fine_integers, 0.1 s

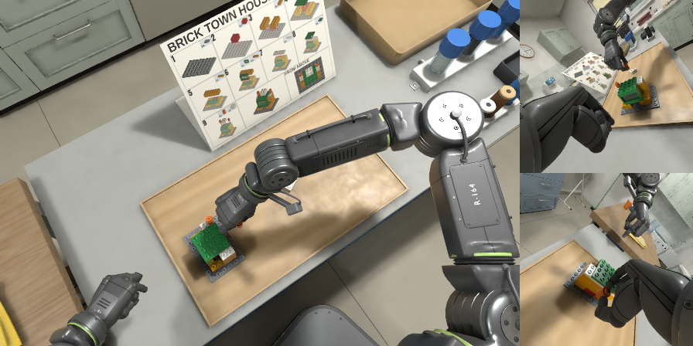R 489 -88 959, 0 -1 -100, 25 97 0, 5, tips 15 26 90, 15 49 92, 6 38 52, -8 36 47, -18 35 43. L 527 137 977, 2 -32 -95, -32 89 -31, 0, tips 17 -37 67, 15 -40 105, 5 -37 62, -8 -34 55, -19 -32 50. Base. Camera 323 29 1733, 25 -28 -93, -73 -68 1
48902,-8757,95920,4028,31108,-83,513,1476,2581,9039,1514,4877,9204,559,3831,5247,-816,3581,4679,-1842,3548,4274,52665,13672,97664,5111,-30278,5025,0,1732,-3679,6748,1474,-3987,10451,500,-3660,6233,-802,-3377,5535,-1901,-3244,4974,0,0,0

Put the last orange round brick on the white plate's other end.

46799,-3872,96086,3271,31201,39,0,1573,3372,8735,1624,4168,8813,562,3834,5239,-821,3593,4653,-1816,3554,4285,52695,13702,97642,5112,-30282,5008,0,1728,-3686,6751,1435,-3973,10440,499,-3660,6225,-800,-3378,5526,-1899,-3245,4967,-1,-8,2
